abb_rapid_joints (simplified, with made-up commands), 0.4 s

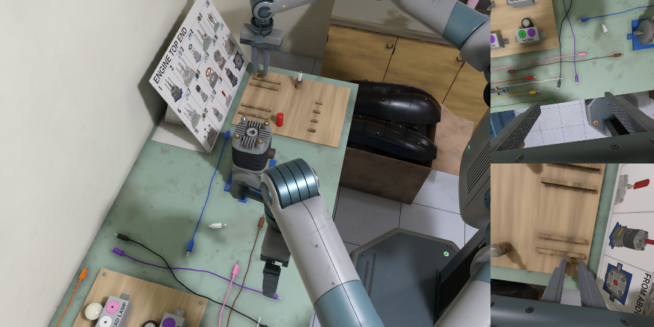R joints 97 38 -114 65 -76 74 -66, 742 -373 851, 0 0 -100, 100 0 0, 24. L joints 116 63 -92 111 -71 105 -129, 505 375 1101, 0 0 -100, 1 -100 0, 128. Torso joints 650. Base. Camera 466 737 1924, 16 -55 -82, -96 -29 0
T_ROB_R: MoveAbsJ [97.0,37.5,-114.4,64.7,-75.9,74.4,-66.3], v10, fine, tool0;
T_ROB_R: g_MoveTo 23.9;
T_ROB_L: MoveAbsJ [115.9,62.9,-91.8,111.5,-71.0,105.0,-128.7], v10, fine, tool0;
T_ROB_L: g_MoveTo 127.6;
Set_torso [650.5];
Set_base [0.0,0.0,0.0];

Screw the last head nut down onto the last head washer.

T_ROB_R: MoveAbsJ [97.0,37.4,-114.5,64.6,-76.0,74.2,-66.2], v10, fine, tool0;
